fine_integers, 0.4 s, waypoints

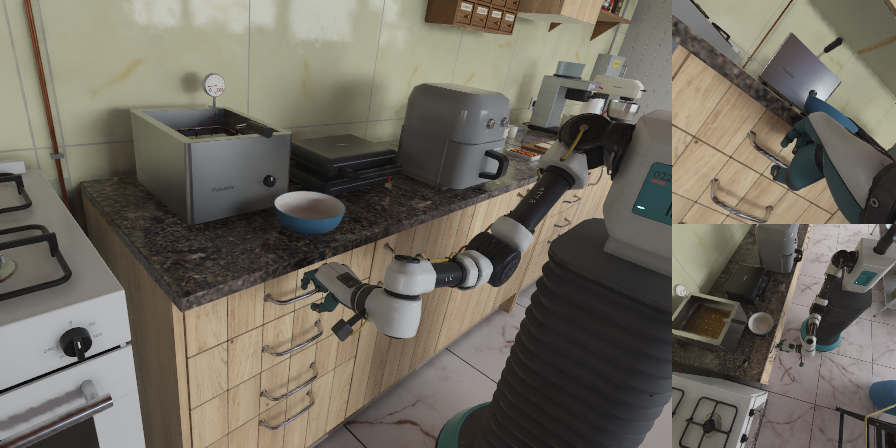R 577 -432 74, 0 -65 -76, 0 -76 65, 18, tips 15 24 124, 15 70 125, 6 44 74, -10 40 66, -21 39 60. Camera 1051 79 577, -65 -63 -43, -73 67 11
57683,-43193,7416,24402,29,-19,1802,1468,2377,12438,1498,6984,12537,614,4374,7395,-969,4019,6605,-2112,3905,5967

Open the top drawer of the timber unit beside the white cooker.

57881,-48249,3136,24455,-16,108,1773,1472,2380,12392,1469,7013,12537,607,4370,7401,-971,4021,6609,-2091,3905,5977
